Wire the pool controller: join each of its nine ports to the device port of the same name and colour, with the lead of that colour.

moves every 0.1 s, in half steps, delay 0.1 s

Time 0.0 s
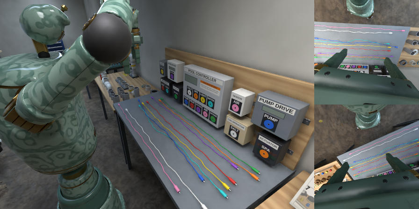C529 R467544405500600500470500595110e476510336 L468555479500600500470500595110e411516521

hold
R498492499 L498492499e493484496
R498478499e486470495 L498476499e485458489
R496462499e480450494 L496460499e482438486
R496454499e482444494 L496454499e482434486
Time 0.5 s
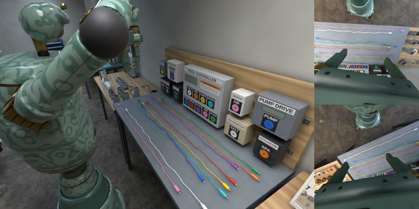C529 R468541405500600500470500595110e475507336 L468552479500600500470500595110e409512520

R498458500e486450495 L498458499e487438487
R502472501e491464498 L502472500e491456490
R504488501e496482499 L504488501e496476493
hold
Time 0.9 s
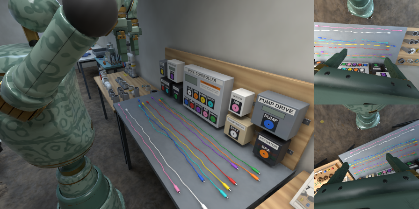C529 R467534405500600500470500595110e472497335 L467545479500600500470500595110e407500517

hold
hold
R498498499
hold
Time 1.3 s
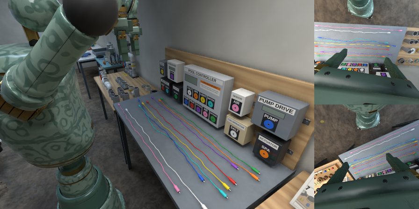C529 R467534405500600500470500595110e472496335 L468545479500600500470500595110e407499517

L500502500
L504508499502502500500
L508516500504504499500
L514524497506506499500e521520501
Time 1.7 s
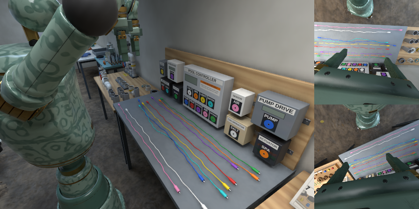C529 R467534405500600500470500595110e472496335 L468546479500600501471499596110e407499517

L518532496508508498500e528530504
L523542494509510496500e532536505
L527548494511512493500e534540504
L531554491511514493500e538548503
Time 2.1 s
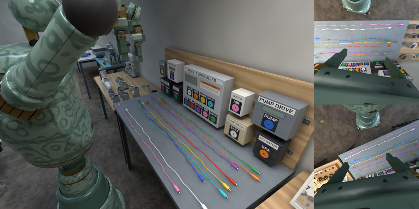C529 R467534405500600500470500595110e472496335 L473554478502600507477494597110e412505517

L534560486508516492500e541556501
L537564481508516490500e540568503
L538568479507516486500e539576501
L539568474504514483500e537584499
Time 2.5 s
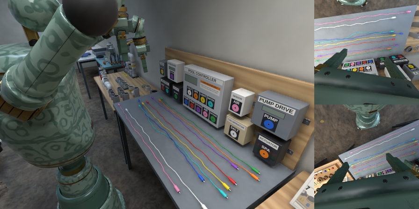C529 R467534405500600500470500595110e472496335 L480567475510599512487489599110e421517518

L538570470502514481500e534596496
L538570468501512479500e528606496
L537568467498508476500e519608493
L535564467494504475500e508612492
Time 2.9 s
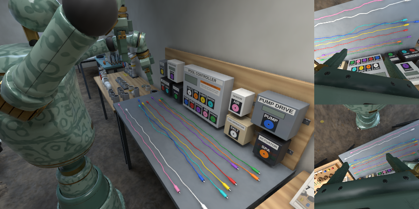C529 R467534405500600500470500595110e472496335 L489581469524596512495489599110e428536517

L532560470492500473500e499620488
L527558477492494473500e490620484
L522556487490488474500e479620480
L516552498490482474500e468618477
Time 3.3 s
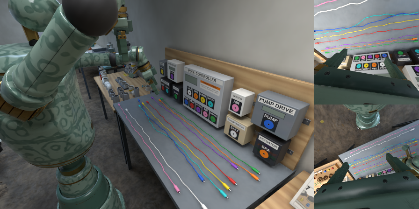C529 R467534405500600500470500595110e472496335 L495594463542591507492496600110e429560514

L509550510490478476500e457616475
L502550524493472477500e450610471
L493550539495468479500e441602469
L483550551498464482500e433592467
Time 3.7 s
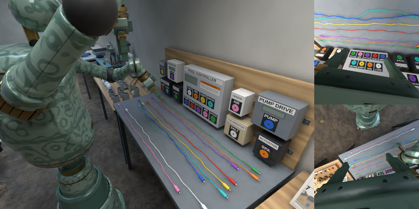C529 R467534405500600500470500595110e472496335 L497603466554584508477505597110e421584509

L472552562499462486500e428584466
L461552569502460489500e426574466
L452552573504460493500e424564465
L444548575509460494500e424554465
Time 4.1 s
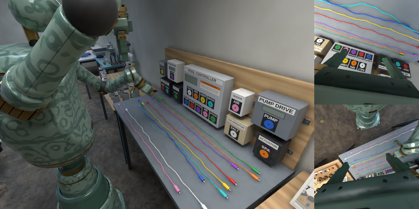C529 R467534405500600500470500595110e472496335 L491615480558578524449511585110e406602502

L437546574510462498500e427544468
L432542569510464500500e431538471
L433536563511468502500e438530472
L435532556511472504500e445524474
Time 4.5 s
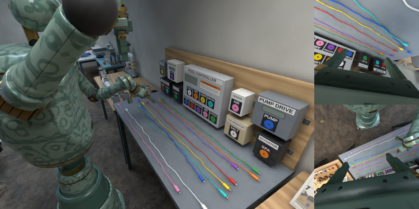C529 R467534405500600500470500595110e472496335 L478625496550575544428507569110e390612496

L440524549511476504500e452516479
L448518541511480504500e460512481
L458514531509484502500e470508485
L470510520507488503500e479506489
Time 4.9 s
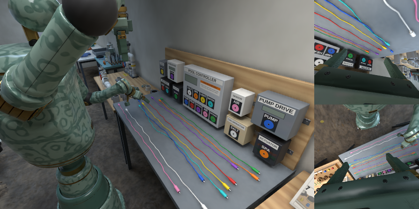C529 R467534405500600500470500595110e472496335 L466630506540572556418501557110e379616491

L482504512e488504495
hold
hold
hold
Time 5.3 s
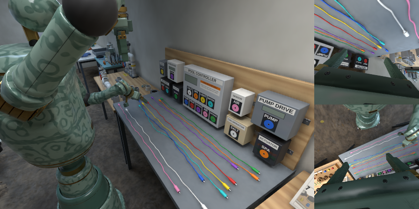C529 R467534405500600500470500595110e472496335 L463631508537571560416499553110e376616490

L500500498
hold
hold
L500500498
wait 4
R499502502502500501500
R498508509505502503500
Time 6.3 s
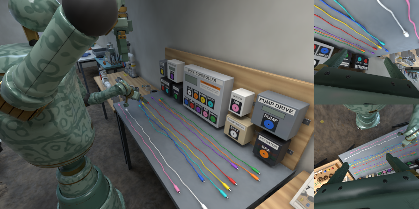C529 R467534405500600500470500595110e472496335 L463631508537571560416499554110e376616489

R495512515507502504500
R493518522510504508500e512516505
R490522529513506511500e515520505
R486526536516508515500e520528506
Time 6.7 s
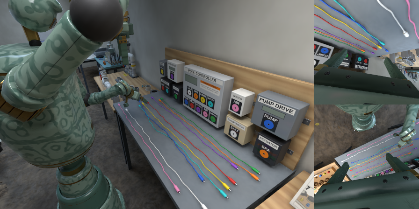C529 R466537409495600506472493596110e474499336 L463631508537571560416499554110e376617489

R481528543519510520500e522534507
R477528549522512526500
R470526554525516529500
R464524558527520535500e528558506
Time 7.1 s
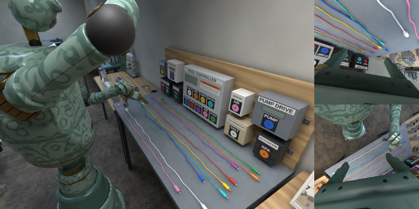C529 R462543418481596520482476595110e479506337 L463631508537571560416499554110e376616489

R457518562527524543500e526560504
R454508564527528553500e525568502
R452496567527532561500e526580504
R454484566527536570500e522588499
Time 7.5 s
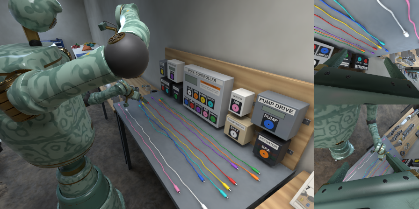C529 R453546431458580543511457590110e484519338 L463631508537571559416499554110e376617489

R459470563525540578500e516590500
R468456557521542588500e512596497
R485444551517542597500e505598497
R506440544513540606500e500604490
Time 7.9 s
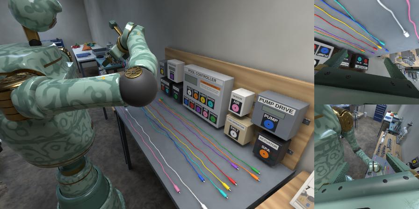C529 R446540444439540568559465573110e488537339 L463631508537571559416499554110e376616489

R531436536511540615500e491608490
R557440524510538621500
R583450513508536628500
R607470499509534632500
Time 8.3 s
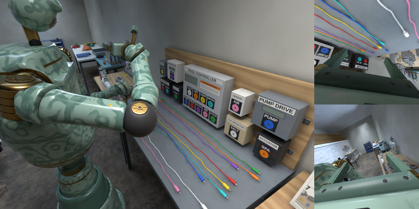C529 R454527451451486586582525551110e487558337 L463631508537571559416499554110e376616489

R624494487511532635500
R638524474514530636500
R647554459516528636500e442600479
R643586446517530634500e440586473
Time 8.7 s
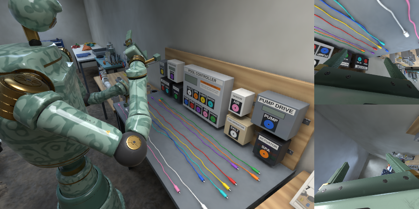C529 R480528448502455589535584541110e478580333 L463631508537571559416499554110e376616490

R633614429523534630500e434580472
R616644419524536626500e426576474
R593662408526540619500e422568473
R569672399524546611500e422560475
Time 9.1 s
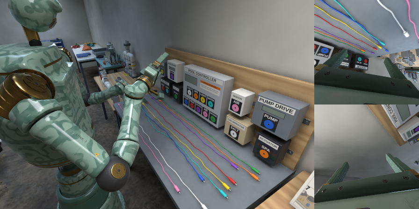C529 R507553433559472576466577554110e465596327 L463631508537571559416499554110e376616489

R546672392524550601500e423552477
R525664387524552591500e424544481
R505648384523556581500e426538485
R491632383522560569500e430532490
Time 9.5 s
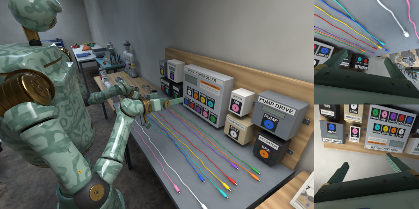C529 R515588411586515549449532580110e449607321 L463631508537571559416499554110e376616489

R481616383520562559500e435528493
R471600388516560552500e439524496
R464588391513558544500e442520497
R459576397509554537500e446516496
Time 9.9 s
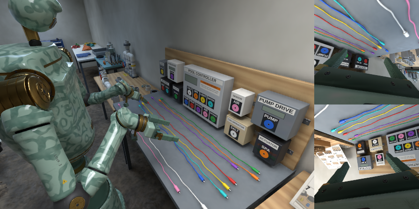C529 R511611387587547516481503598110e435612318 L463631508537571559416499554110e376616489

R455564406507550531500e450512497
R453554415504546526500e454510498
R456544426501540520500e461508499
R460534435500536516500e465506500
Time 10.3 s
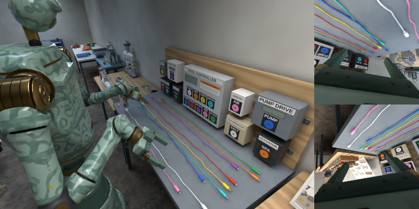C529 R502624368576564490515497599110e424614317 L463631508537571559416499554110e376616489

R464526445499530513500e469504501
R469520458498524511500e475502500
R478514466497518507500e484502500
R485508479499512504500e488502501
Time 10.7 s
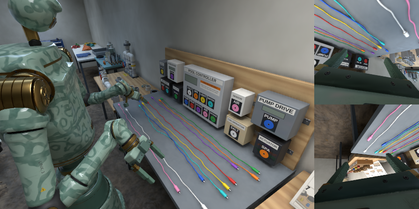C529 R495630357567570476534500594110e418615316 L463631508537571560416499554110e376616489

R491504488
hold
hold
hold
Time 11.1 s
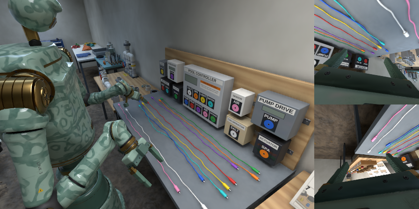C529 R494631355565571473538500593110e416615315 L463631508537571560416499554110e376616489

hold
B504500502
R500498500 B509500505
B514500507
B518499509
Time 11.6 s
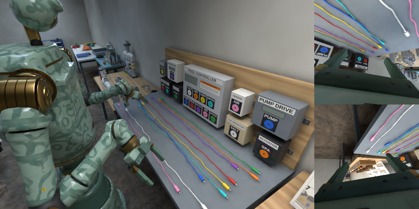C529 R496630357565571474537500593110e418615316 L464631509537571560415499553110e377616490

B522499512
B526499514
B529500516
B532500517
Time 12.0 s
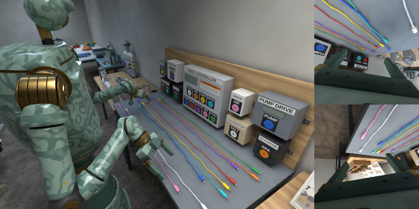C529 R507630364566571476533500594110e430615320 L470631515534571561413499550110e383616492

B533500518
B534499518
B534499518
B533499517
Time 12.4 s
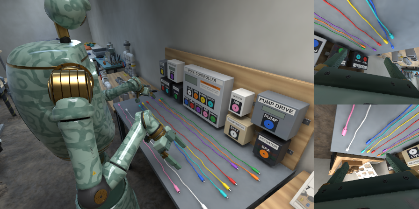C529 R523630375567571480528500596110e447615327 L477631524531571563411499545110e391616496

B531499517
B529500516
B526500514
B523499512
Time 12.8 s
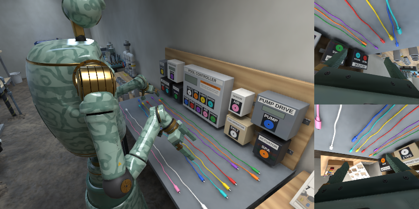C529 R536631386568571483524500597110e463615334 L484631532528571564409499541110e399616501

B519499510
B514500507
B509500505
hold
